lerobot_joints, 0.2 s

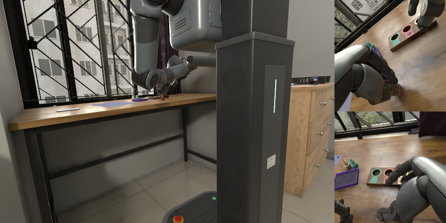R joints 18 51 -23 107 68 -53 50, 591 -169 855, -12 70 -71, 98 -2 -18, 28, tips 16 16 124, 26 77 125, 6 44 75, -13 40 66. L joints 28 2 -56 90 -17 -95 76, 525 -68 798, 8 3 -100, -96 -28 -8, 3, tips 17 -40 122, 24 -53 123, 6 -65 125, -14 -43 56. Torso joints 603. Base. Camera -379 471 854, 84 -52 -16, -53 -84 -5
{"right_j1.pos": 18.1, "right_j2.pos": 51.0, "right_j3.pos": -23.1, "right_j4.pos": 107.4, "right_j5.pos": 68.0, "right_j6.pos": -52.9, "right_j7.pos": 50.2, "right_grip.pos": 30, "right_thumb_x.pos": 16.5, "right_thumb_y.pos": 15.5, "right_thumb_z.pos": 123.5, "right_index_x.pos": 26.3, "right_index_y.pos": 77.1, "right_index_z.pos": 124.6, "right_middle_x.pos": 5.6, "right_middle_y.pos": 43.6, "right_middle_z.pos": 74.8, "right_ring_x.pos": -13.1, "right_ring_y.pos": 40.2, "right_ring_z.pos": 66.4, "left_j1.pos": 28.4, "left_j2.pos": 1.6, "left_j3.pos": -56.0, "left_j4.pos": 90.2, "left_j5.pos": -16.8, "left_j6.pos": -95.0, "left_j7.pos": 76.5, "left_grip.pos": 3, "left_thumb_x.pos": 17.3, "left_thumb_y.pos": -39.6, "left_thumb_z.pos": 122.1, "left_index_x.pos": 24.1, "left_index_y.pos": -53.1, "left_index_z.pos": 123.0, "left_middle_x.pos": 5.6, "left_middle_y.pos": -64.7, "left_middle_z.pos": 124.7, "left_ring_x.pos": -13.6, "left_ring_y.pos": -43.3, "left_ring_z.pos": 56.1, "t1.pos": 603.1, "forward.pos": 0.0, "left.pos": 0.0, "turn_left.pos": 0.0}

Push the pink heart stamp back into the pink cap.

{"right_j1.pos": 18.1, "right_j2.pos": 51.1, "right_j3.pos": -23.0, "right_j4.pos": 107.6, "right_j5.pos": 68.0, "right_j6.pos": -53.0, "right_j7.pos": 50.3, "right_grip.pos": 30, "right_thumb_x.pos": 16.6, "right_thumb_y.pos": 15.6, "right_thumb_z.pos": 123.5, "right_index_x.pos": 25.6, "right_index_y.pos": 77.2, "right_index_z.pos": 124.6, "right_middle_x.pos": 5.6, "right_middle_y.pos": 43.4, "right_middle_z.pos": 74.7, "right_ring_x.pos": -13.3, "right_ring_y.pos": 40.0, "right_ring_z.pos": 66.2, "left_j1.pos": 28.6, "left_j2.pos": 1.3, "left_j3.pos": -55.0, "left_j4.pos": 90.9, "left_j5.pos": -15.7, "left_j6.pos": -96.0, "left_j7.pos": 75.3, "left_grip.pos": 0, "left_thumb_x.pos": 19.0, "left_thumb_y.pos": -56.7, "left_thumb_z.pos": 114.6, "left_index_x.pos": 23.1, "left_index_y.pos": -46.5, "left_index_z.pos": 120.2, "left_middle_x.pos": 5.6, "left_middle_y.pos": -50.8, "left_middle_z.pos": 120.0, "left_ring_x.pos": -13.4, "left_ring_y.pos": -43.4, "left_ring_z.pos": 56.1, "t1.pos": 602.6, "forward.pos": 0.1, "left.pos": 0.0, "turn_left.pos": 0.0}
